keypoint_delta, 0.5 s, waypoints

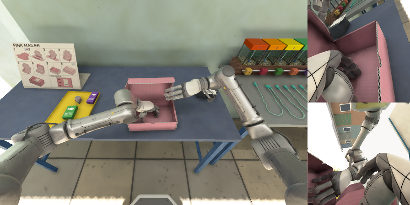R 84 461 461, -81 53 27, -54 -48 -69, 58, tips 12 11 134, 25 86 135, 7 86 136, -11 86 131. L -27 612 425, 0 100 0, -86 0 -51, 73, tips 12 -7 134, 25 -96 135, 7 -97 135, -11 -97 131. Base. Head 0 48. Camera 629, 0 74 67, 100 0 0

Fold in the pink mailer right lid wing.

R489496502504503493511514512t502510500i500500500r500500500 L497510500497499496505499500t499501500i500500500m500501500r500500500 B500500500 E501500
